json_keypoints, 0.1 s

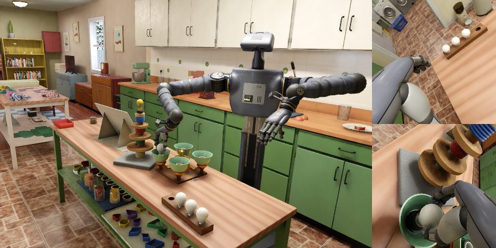R 418 -437 146, 0 0 -100, -47 -88 0, 41, tips 14 18 124, 24 74 125, 6 74 126, -10 42 56, -22 42 51. L 574 142 317, 0 0 -100, -83 56 0, 96, tips 15 22 117, 21 -116 118, 4 -117 119, -12 -117 116, -28 -112 97. Base. Camera 1722 190 663, -91 -34 -26, -36 93 3
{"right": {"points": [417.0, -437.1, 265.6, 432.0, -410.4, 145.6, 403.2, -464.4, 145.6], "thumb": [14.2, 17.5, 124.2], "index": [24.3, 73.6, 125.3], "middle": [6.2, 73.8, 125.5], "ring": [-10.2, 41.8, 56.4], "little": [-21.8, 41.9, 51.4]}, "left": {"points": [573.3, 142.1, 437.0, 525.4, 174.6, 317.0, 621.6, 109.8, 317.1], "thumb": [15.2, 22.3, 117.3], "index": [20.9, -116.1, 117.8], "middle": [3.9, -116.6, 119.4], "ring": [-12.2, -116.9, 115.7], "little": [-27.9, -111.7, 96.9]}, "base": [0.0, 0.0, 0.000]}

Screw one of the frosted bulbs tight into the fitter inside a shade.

{"right": {"points": [417.5, -437.9, 265.7, 435.8, -422.8, 145.8, 399.8, -451.9, 145.6], "thumb": [16.2, 25.5, 123.2], "index": [23.3, 70.6, 124.3], "middle": [6.2, 70.8, 124.5], "ring": [-10.1, 43.2, 55.7], "little": [-21.1, 41.1, 52.0]}, "left": {"points": [573.1, 142.0, 437.1, 525.1, 174.4, 317.0, 621.4, 109.6, 317.1], "thumb": [15.9, 22.3, 116.9], "index": [20.9, -116.5, 118.0], "middle": [3.9, -116.6, 119.3], "little": [-28.4, -113.3, 95.2]}, "base": [0.1, 0.0, 0.000]}
